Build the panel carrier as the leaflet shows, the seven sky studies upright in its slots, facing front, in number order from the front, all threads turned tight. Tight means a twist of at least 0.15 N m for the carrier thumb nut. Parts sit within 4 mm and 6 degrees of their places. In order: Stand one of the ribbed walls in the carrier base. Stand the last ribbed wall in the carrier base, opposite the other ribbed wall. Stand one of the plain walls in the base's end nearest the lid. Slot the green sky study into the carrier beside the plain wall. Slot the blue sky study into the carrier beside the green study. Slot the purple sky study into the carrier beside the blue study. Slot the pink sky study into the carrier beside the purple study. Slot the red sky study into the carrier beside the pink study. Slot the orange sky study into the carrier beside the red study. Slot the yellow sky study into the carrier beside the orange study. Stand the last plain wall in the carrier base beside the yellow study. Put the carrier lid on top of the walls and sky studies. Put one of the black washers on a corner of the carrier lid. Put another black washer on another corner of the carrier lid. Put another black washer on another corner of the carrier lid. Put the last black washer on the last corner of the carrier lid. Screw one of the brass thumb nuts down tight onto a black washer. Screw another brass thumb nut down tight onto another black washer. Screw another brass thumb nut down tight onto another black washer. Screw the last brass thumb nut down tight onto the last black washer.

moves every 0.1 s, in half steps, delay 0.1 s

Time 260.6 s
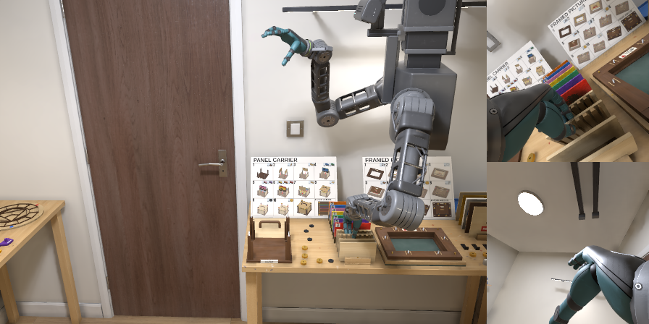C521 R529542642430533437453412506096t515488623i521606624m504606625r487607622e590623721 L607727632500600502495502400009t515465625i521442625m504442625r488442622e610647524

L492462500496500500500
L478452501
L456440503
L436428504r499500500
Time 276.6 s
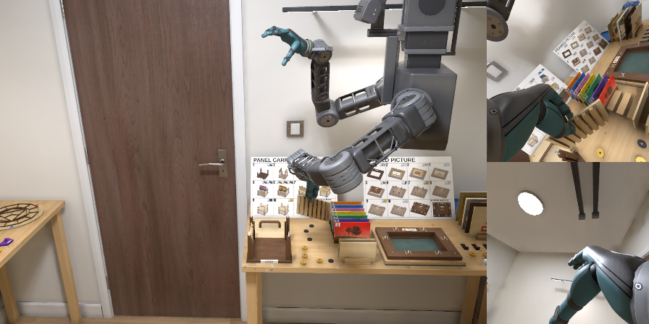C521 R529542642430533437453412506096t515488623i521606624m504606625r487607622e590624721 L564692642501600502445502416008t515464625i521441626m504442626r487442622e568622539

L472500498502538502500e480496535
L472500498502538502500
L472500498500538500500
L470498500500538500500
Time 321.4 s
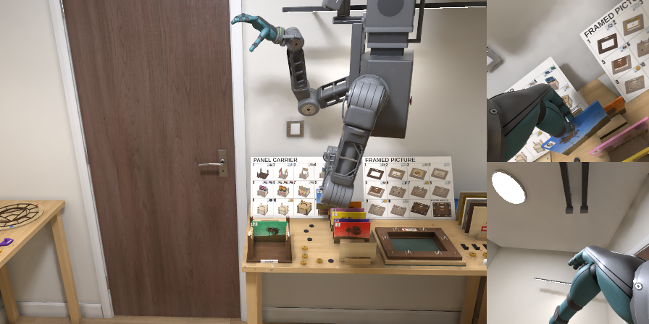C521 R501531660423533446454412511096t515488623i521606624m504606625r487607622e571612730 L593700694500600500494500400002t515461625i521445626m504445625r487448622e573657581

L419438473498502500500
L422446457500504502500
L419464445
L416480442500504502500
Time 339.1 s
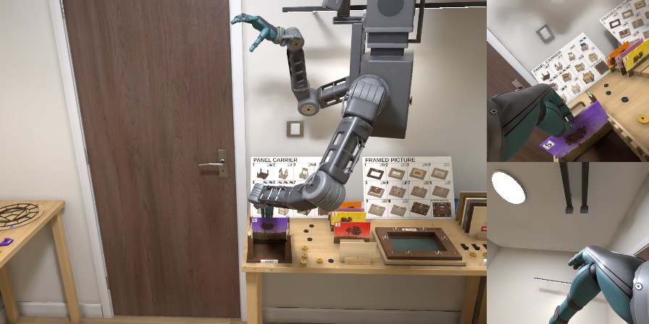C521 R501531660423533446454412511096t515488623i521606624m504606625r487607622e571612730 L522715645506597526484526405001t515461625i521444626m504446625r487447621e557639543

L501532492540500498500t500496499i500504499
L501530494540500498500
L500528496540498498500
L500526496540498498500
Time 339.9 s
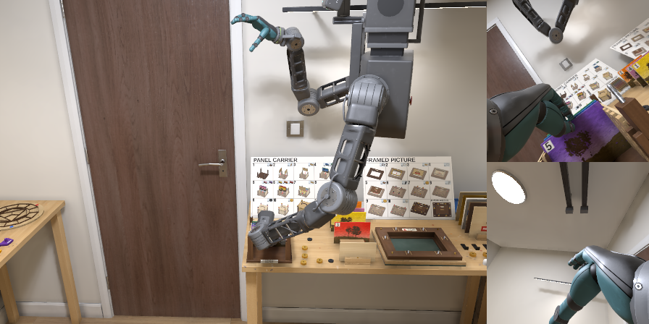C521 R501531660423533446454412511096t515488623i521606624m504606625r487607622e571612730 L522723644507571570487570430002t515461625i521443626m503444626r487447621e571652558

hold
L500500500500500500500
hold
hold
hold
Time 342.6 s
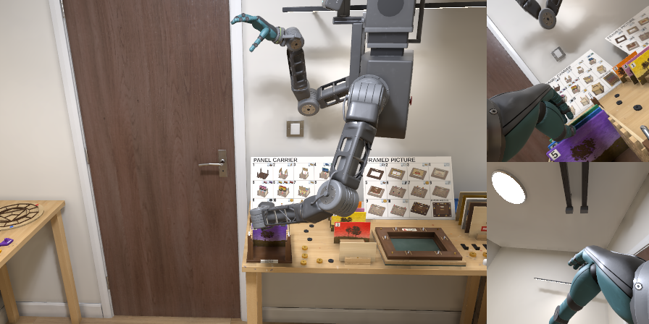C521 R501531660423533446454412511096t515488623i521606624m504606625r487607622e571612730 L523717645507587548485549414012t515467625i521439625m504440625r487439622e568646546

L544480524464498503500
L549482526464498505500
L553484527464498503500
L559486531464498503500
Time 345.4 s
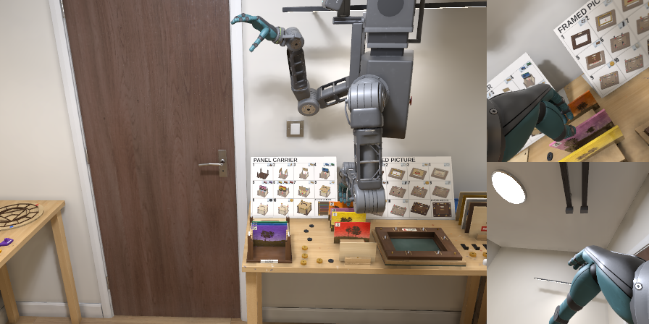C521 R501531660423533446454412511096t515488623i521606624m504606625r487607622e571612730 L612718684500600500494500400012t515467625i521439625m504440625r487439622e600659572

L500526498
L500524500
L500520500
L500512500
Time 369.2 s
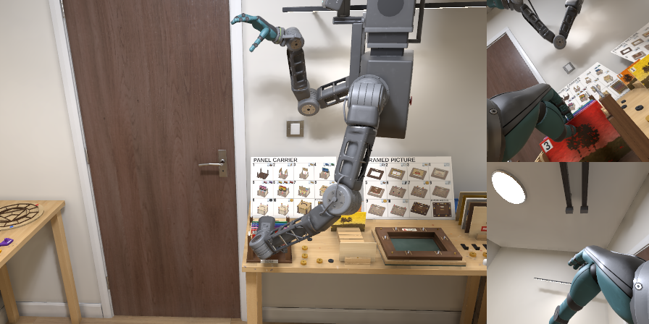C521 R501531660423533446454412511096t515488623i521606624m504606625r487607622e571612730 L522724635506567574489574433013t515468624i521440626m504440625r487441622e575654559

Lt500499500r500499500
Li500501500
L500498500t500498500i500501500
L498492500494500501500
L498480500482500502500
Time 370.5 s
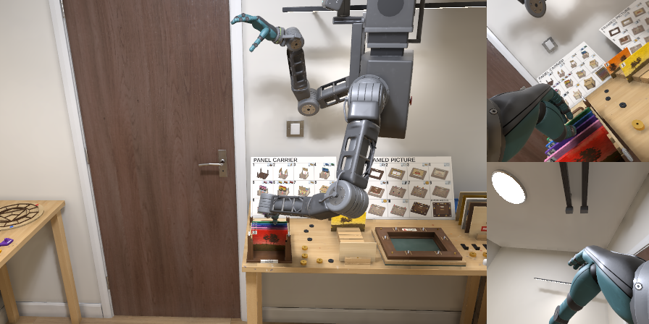C521 R501531660423533446454412511096t515488623i521606624m504606625r487607622e571612730 L529713641503595531487531406013t515467624i521439625m504439626r487439622e574644540

L550484542464498503500
L558486545464498503500
L567490552470498503500
L576496559482496502500
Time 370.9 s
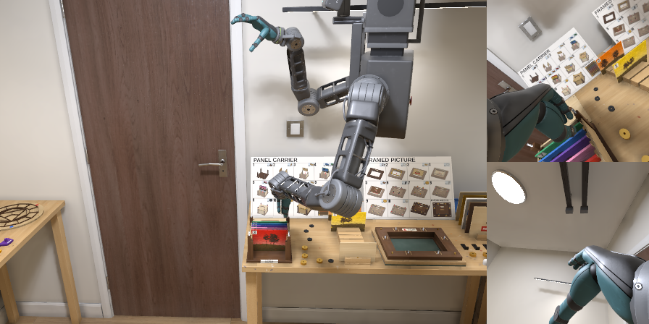C521 R501531660423533446454412511096t515488623i521606624m504606625r487607622e571612730 L542710650500600504487504401013t515467624i521439625m504439626r487439622e570646545

L584500562492496501500
L590504562
L590504562
L590504562500498500500
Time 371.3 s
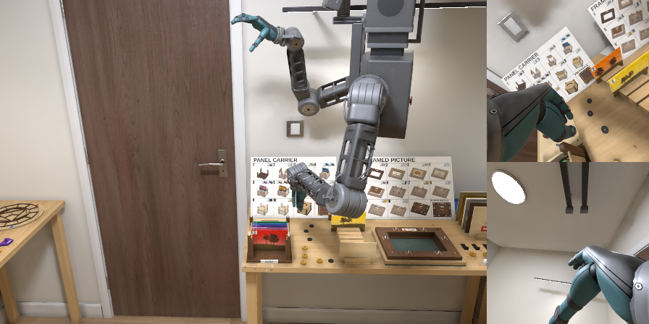C521 R501531660423533446454412511096t515488623i521606624m504606625r487607622e571612730 L561710664500600500489500401013t515467624i521439625m504439626r487439622e579653554

L590502562
L590504562500498500500
L590504562500498500500
L590502562500498500500
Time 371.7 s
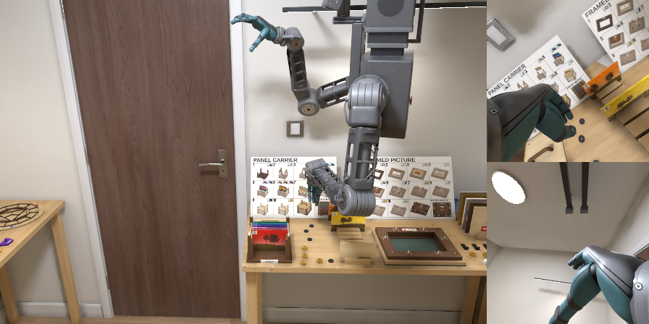C521 R501531660423533446454412511096t515488623i521606624m504606625r487607622e571612730 L580711677500600500491500400013t515467624i521439625m504439626r487439622e590658565

L588502562500498500500
L588502562
L588504564502498500500
L590508562
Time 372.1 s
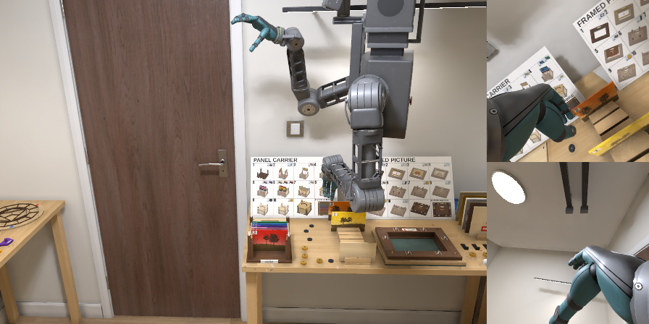C521 R501531660423533446454412511096t515488623i521606624m504606625r487607622e571612730 L599712690500600500492500400013t515467624i521439625m504439626r487439622e601659577

L582514557500498500500
L567524548
L545526532e511498533
L523518514e489502513
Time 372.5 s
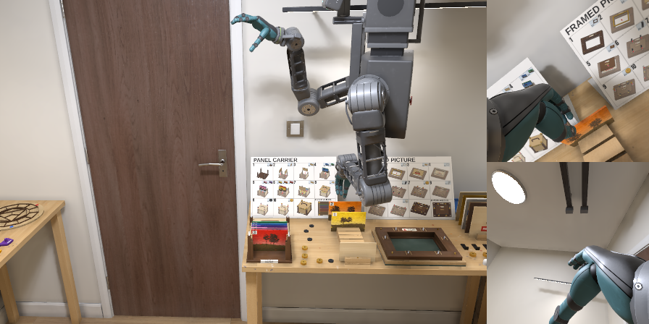C521 R501531660423533446454412511096t515488623i521606624m504606625r487607622e571612730 L612716700500600499493499400013t515467624i521439625m504439626r487439622e609659586

Le482502502
L498502500
hold
hold
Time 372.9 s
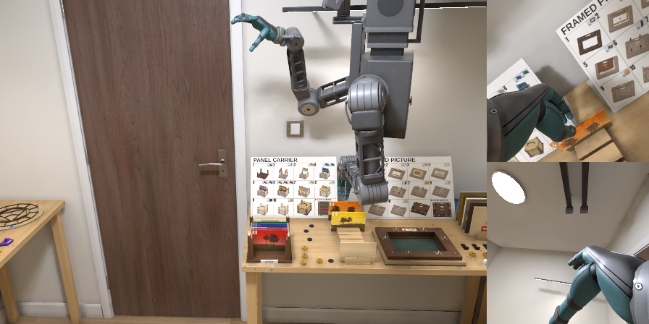C521 R501531660423533446454412511096t515488623i521606624m504606625r487607622e571612730 L614717701500600500493500400013t515467624i521439625m504439626r487439622e607659588

hold
L498514500
L496530500502500500500
L498536500
L498530500
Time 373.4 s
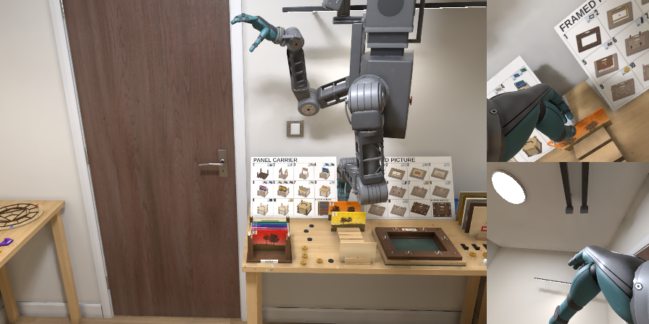C521 R501531660423533446454412511096t515488623i521606624m504606625r487607622e571612730 L614720701500600500493500400013t515467624i521439625m504439626r487439622e606659588

L500518502
hold
hold
Lt500495500i500504500m500506500r500505500
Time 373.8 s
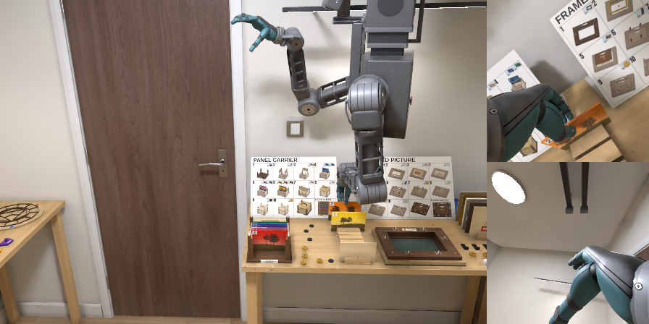C521 R501531660423533446454412511096t515488623i521606624m504606625r487607622e571612730 L614725701500600500493500400013t515467624i521439625m504439626r487439622e606659589

hold
Lt500495500i500505500m500506499r500505500
Lt500495500i500505500m500506499r500506500
Lt500495500i500505500r500505500
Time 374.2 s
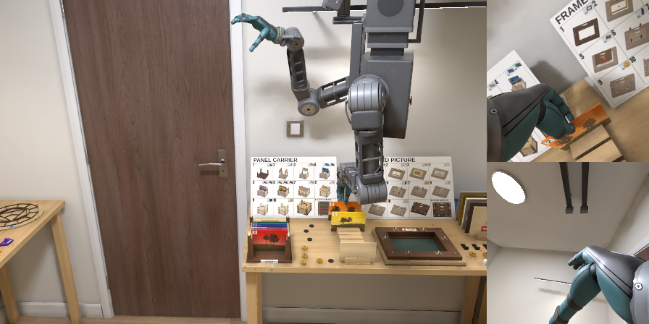C521 R501531660423533446454412511096t515488623i521606624m504606625r487607622e571612730 L614724701500600500493500400003t515463625i521444625m504445626r487444622e606659589

Lt500501500i500505500m500501500
Lt500495498i500501499m500501499
hold
Lt500491498i500501499m500503499
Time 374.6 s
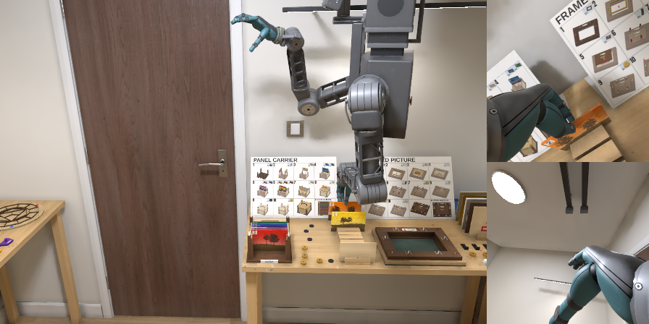C521 R501531660423533446454412511096t515488623i521606624m504606625r487607622e571612730 L614724701500600500493500400002t515463625i521446625m504447625r487448622e606659589

Lt500493498
hold
hold
L500486500
L498472502
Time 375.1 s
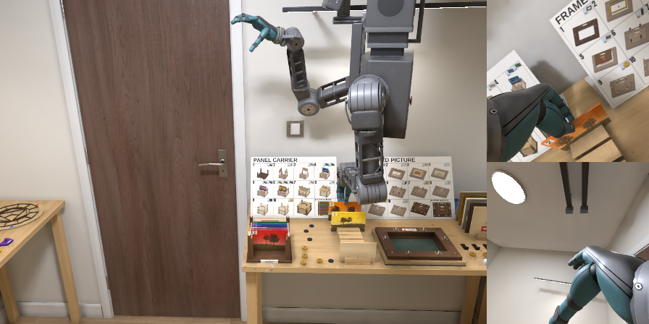C521 R501531660423533446454412511096t515488623i521606624m504606625r487607622e571612730 L614724701500600500493500400001t515462625i521446625m503447626r487447622e606659589

L488460503
L476452502498500498500
L450440503
L430432505
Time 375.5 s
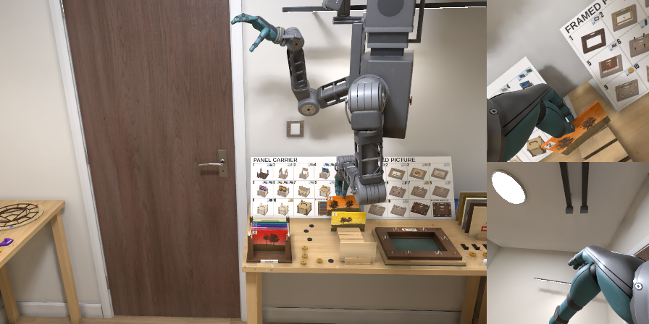C521 R501531660423533446454412511096t515488623i521606624m504606625r487607622e571612730 L608713701501600500493500400000t515462625i521446626m503447626r487448622e603659588

L420428505
L420426503
L421428491
L421432473500500502500
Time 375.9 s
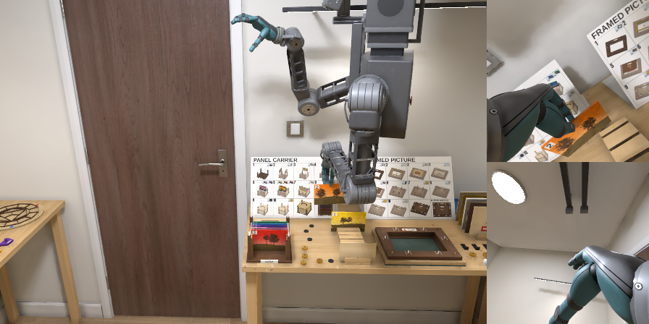C521 R501531660423533446454412511096t515488623i521606624m504606625r487607622e571612730 L593700702501600500493500400000t515462625i521446626m503447626r487448622e596659589

L425442449502502502500
L430452434502502502500
L428472422
L426488421502502502500
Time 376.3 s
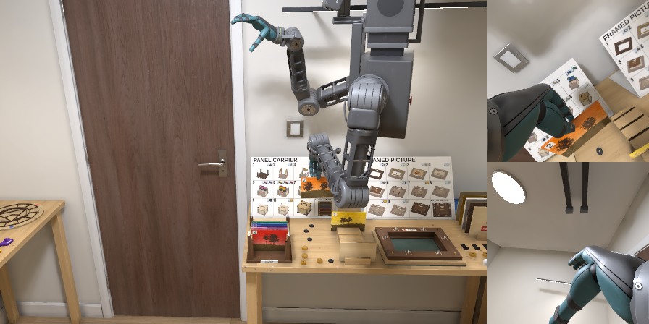C521 R501531660423533446454412511096t515488623i521606624m504606625r487607622e571612730 L576688689499600502492501400000t515462625i521446626m503447626r487448622e586659578

L424498419i500504499r500501499
L424500419502504502500
L424500419
L424500417500502502500e473472426
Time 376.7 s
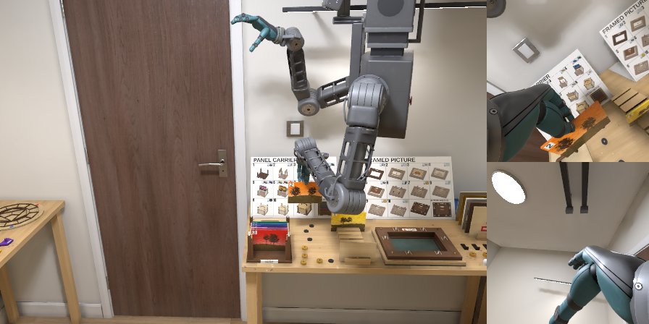C521 R501531660423533446454412511096t515488623i521606624m504606625r487607622e571612730 L561687674498600503490503401000t515462625i521446626m503447626r487449621e580656566

L424500419502502502500e475470430
L424502419e473464430
L422500419502502502500e474460432
L424498419502504502500e476458436
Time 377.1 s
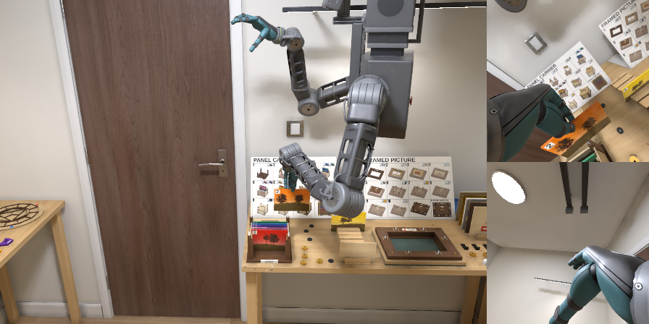C521 R501531660423533446454412511096t515488623i521606624m504606625r487607622e571612730 L545687656497600505488504401000t515462625i521446626m503447626r487449621e574650550

L426500419e478458442
L424502419502502502500e483456447
L426514423502502502500e488462457
L437530432
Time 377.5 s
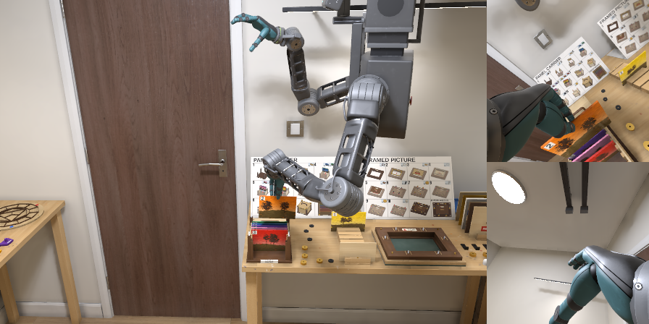C521 R501531660423533446454412511096t515488623i521606624m504606625r487607622e571612730 L529687639496600507486506401000t515462625i521446626m503447626r487449621e569641537

L462550459500502500500
L487560485
L500546500
L502520502
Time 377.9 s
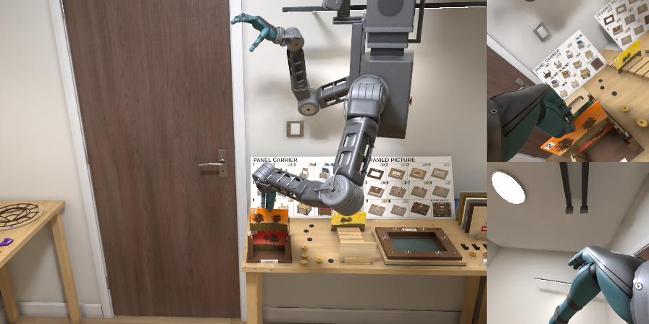C521 R501531660423533446454412511096t515488623i521606624m504606625r487607622e571612730 L522698632497600507485507401000t515462625i521446626m503447626r487449621e569639534

L500506500
hold
L500502500
hold
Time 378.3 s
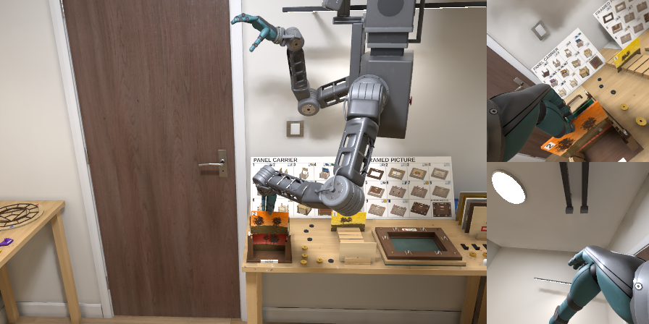C521 R501531660423533446454412511096t515488623i521606624m504606625r487607622e571612730 L522699632496600507485506401000t515462625i521446626m503447626r487449621e569639535

hold
hold
L500502502500504502500
L500506504500506502500
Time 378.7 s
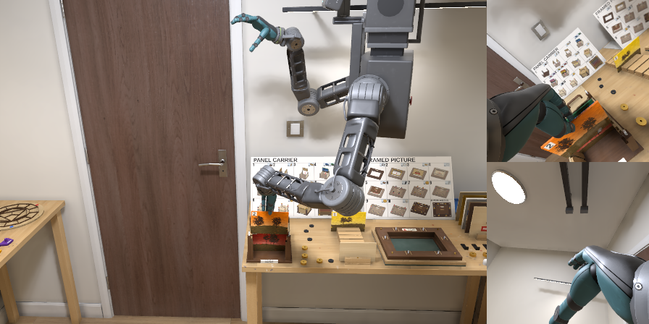C521 R501531660423533446454412511096t515488623i521606624m504606625r487607622e571612730 L522699632496600507484506401000t515462625i521446626m503447626r487449621e569639535

L500510502500506502500
L502510500
L504508500500500500500
L504506502
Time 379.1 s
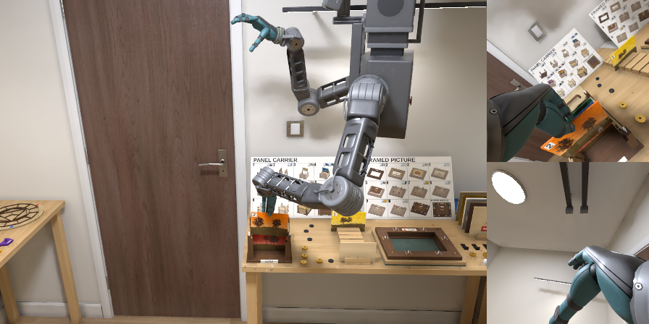C521 R501531660423533446454412511096t515488623i521606624m504606625r487607622e571612730 L523701632495600507482506402000t515462625i521446626m503447626r487449621e569640535

L498508500499500494500
L492510501499500492500
L490510501501500492500
L494512499501500494500
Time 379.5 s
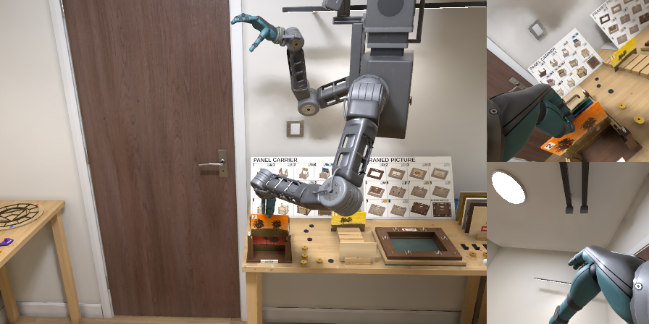C521 R501531660423533446454412511096t515488623i521606624m504606625r487607622e571612730 L522703632499600507482507402000t515462625i521446626m503447626r487449621e569640537

L496510498
hold
hold
hold
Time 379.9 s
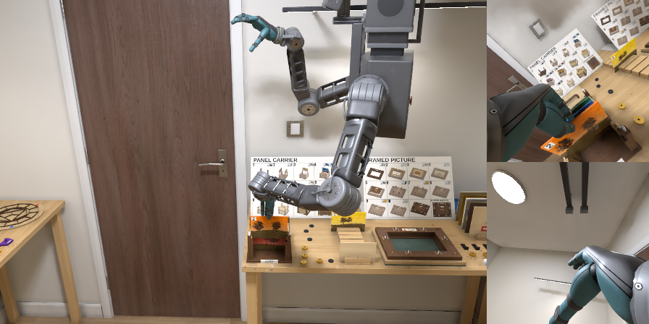C521 R501531660423533446454412511096t515488623i521606624m504606625r487607622e571612730 L521705632501600508482508402000t515462625i521446626m503447626r487449621e568641538

L498514498
L498530498504500500500
L500536498518500498500
L501536494532500497500
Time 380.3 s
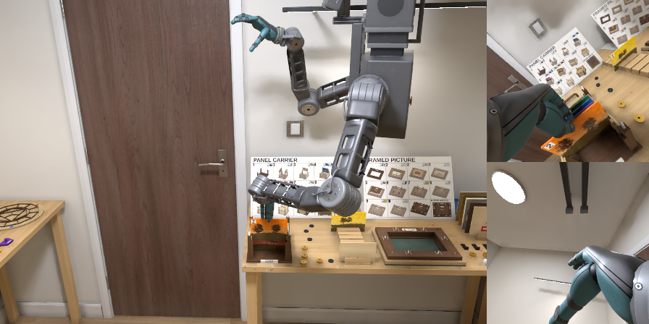C521 R501531660423533446454412511096t515488623i521606624m504606625r487607622e571612730 L521709632502599510482510402000t515462625i521446626m503447626r487449621e568642539

L501536490538500498500
L499536492540500498500
L499534494540500498500
L501532494540500498500
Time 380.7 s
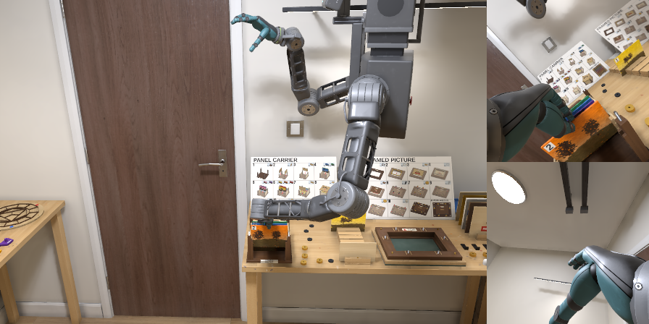C521 R501531660423533446454412511096t515488623i521606624m504606625r487607622e571612730 L521716632503593537483537409000t515462625i521445626m503447626r487449621e575645541

L501530494540500498500
L500530496540500496500
L500526496538500496500
L500522496536500499500
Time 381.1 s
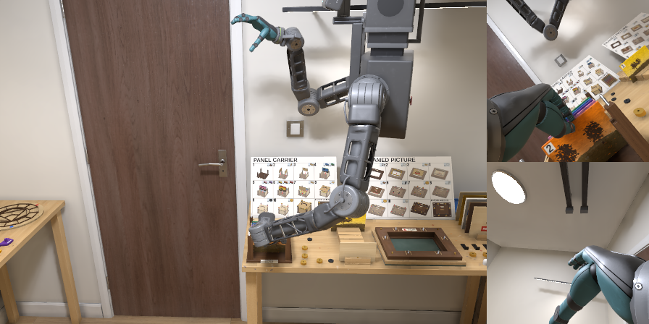C521 R501531660423533446454412511096t515488623i521606624m504606625r487607622e571612730 L521722631505576565485565426001t515462625i521445626m503447626r487449621e578653554

L500512500524500500500
hold
L502506504t501495499r500499500
hold
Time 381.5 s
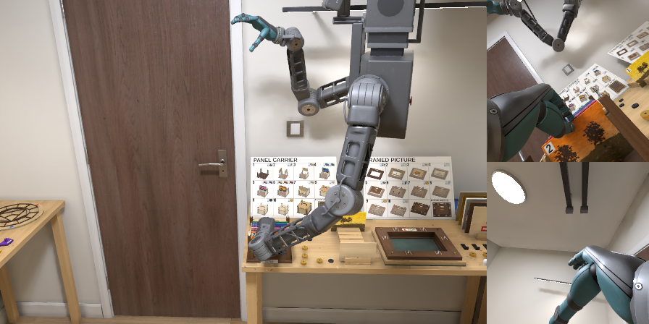C521 R501531660423533446454412511096t515488623i521606624m504606625r487607622e571612730 L521723631505568574485573434001t516461625i521445626m503446626r487449621e577654558

L500500502500500500500
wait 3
L500500502500500500500
hold
hold
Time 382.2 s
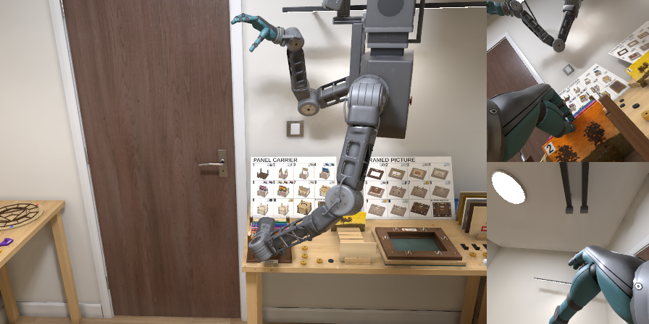C521 R501531660423533446454412511096t515488623i521606624m504606625r487607622e571612730 L521722631504567574485574434000t516462625i521446626m503447626r487448621e577654558

hold
Lt500494499
L500502502t500497499i500502499m500501499
L502506504496502500500t500501500i500499500m500499500
L503506506t500503500i500497500m500497500r500497500
Lt500505500i500496500m500496500r500495500
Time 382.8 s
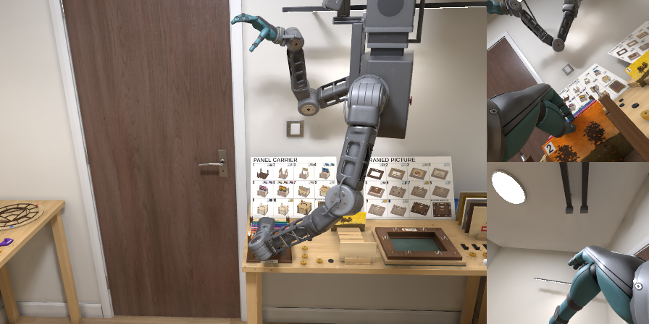C521 R501531660423533446454412511096t515488623i521606624m504606625r487607622e571612730 L521723631505568573485573433002t516462625i521444626m503447625r487448621e577654558

Lt500507500i500494500m500492500r500492500
Lt500505499i500495499
Lt499504499i500498499m501497500
Lt499501500r500498501
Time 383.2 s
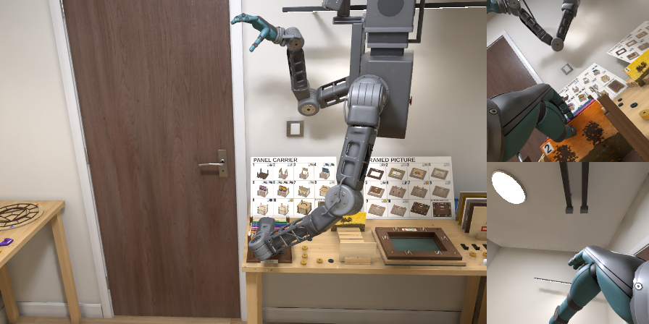C521 R501531660423533446454412511096t515488623i521606624m504606625r487607622e571612730 L521723631505568573485573433015t516469625i521439625m503439625r487440621e577654558

Lt499498500
Lt500497500i500501500
L500490500492500501500
L498478502480500502500
L500466502468500501500
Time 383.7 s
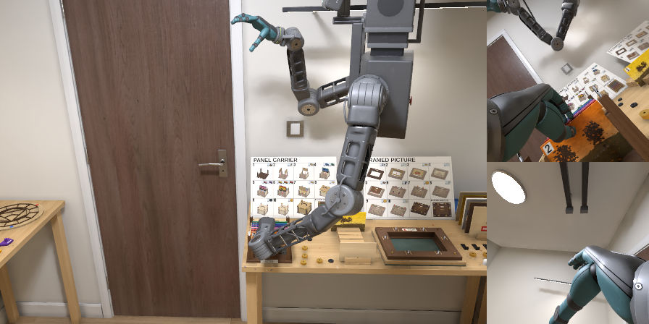C521 R501531660423533446454412511096t515488623i521606624m504606625r487607622e571612730 L521723631505570571485571432013t515468624i521440625m504440625r487439622e577654557

L503460506464500501500
L511462511462500504500
L522468516462500504500
L534476521462498502500
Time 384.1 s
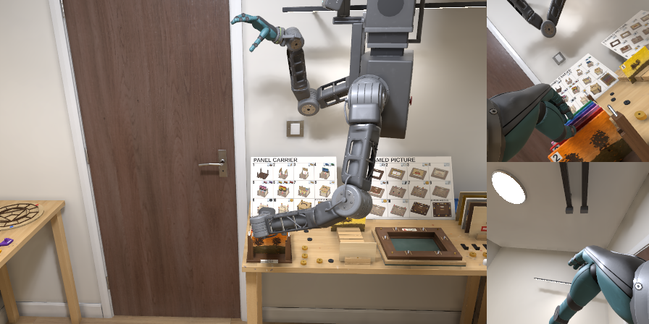C521 R501531660423533446454412511096t515488623i521606624m504606625r487607622e571612730 L523715632504588548483548414013t515467624i521440625m504440625r487439622e579647542

L543482526462498502500
L547484530464498501500
L547484530464498503500
L555488531464496501500
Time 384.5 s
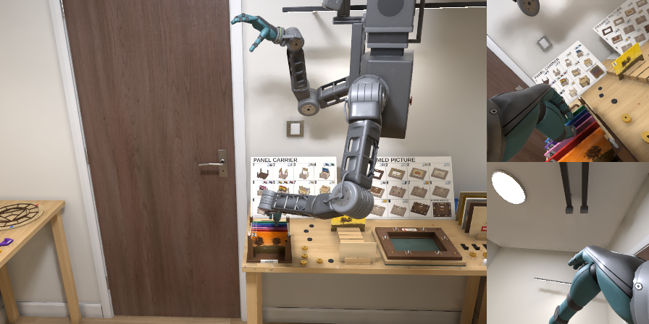C521 R501531660423533446454412511096t515488623i521606624m504606625r487607622e571612730 L530712636502597525483526405013t515467624i521440625m504440625r487439622e577644538

L566488538466496501500
L576492543474496502500
L589498546486496501500
L599504545496496500500
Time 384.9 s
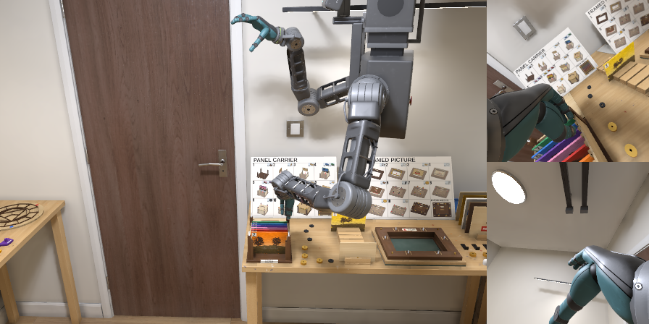C521 R501531660423533446454412511096t515488623i521606624m504606625r487607622e571612730 L546710644500600501486501401013t515467624i521440625m504440625r487439622e579647542

L599504547500496500500
L599504547500496500500
L599502549500496500500
L599504549500496500500
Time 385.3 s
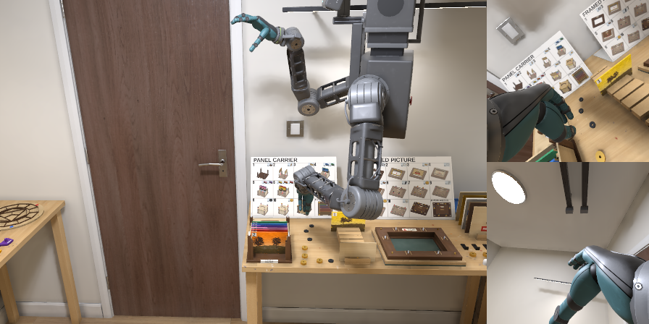C521 R501531660423533446454412511096t515488623i521606624m504606625r487607622e571612730 L565710653500600500488500401013t515467624i521440625m504440625r487439622e588651546

L599504549500496500500
L599504547
L599504547500498500500
L599504547500496500500e578502541
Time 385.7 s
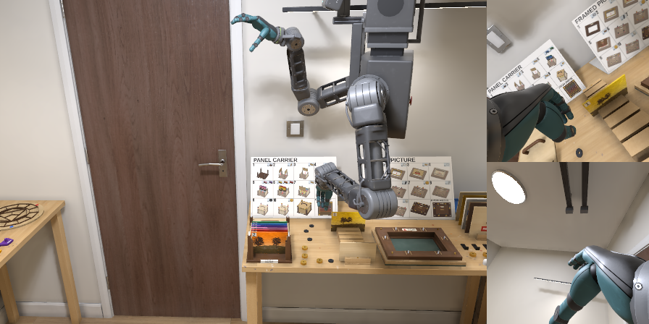C521 R501531660423533446454412511096t515488623i521606624m504606625r487607622e571612730 L588711664500600500491500400013t515467624i521440625m504440625r487439622e606654555

L599508547e578498541
L588516542500498500500
L569526534
L544524522
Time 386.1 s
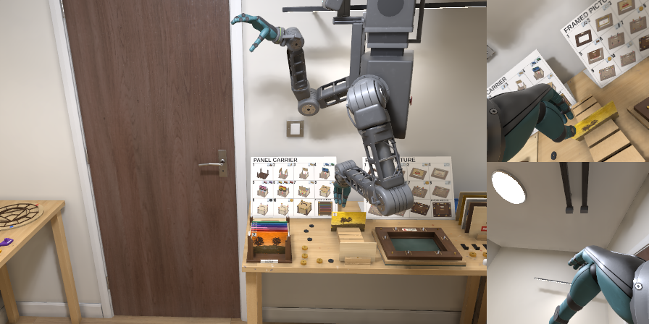C521 R501531660423533446454412511096t515488623i521606624m504606625r487607622e571612730 L606713673500600500493500400013t515467624i521440625m504440625r487439622e617654562

L519516510
hold
hold
L500502498
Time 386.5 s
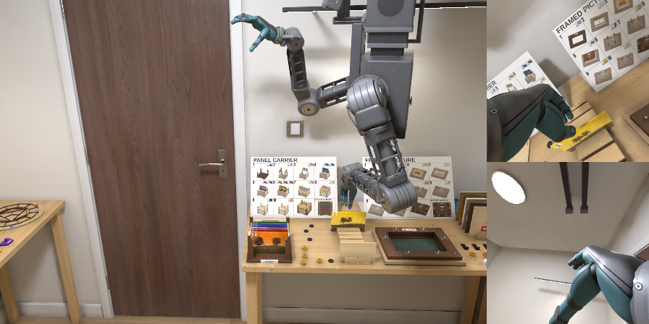C521 R501531660423533446454412511096t515488623i521606624m504606625r487607622e571612730 L612717676500600500493500400013t515467624i521440625m504440625r487439622e620654565

L500512496
L499522494502500500500
L499526494
L500526496
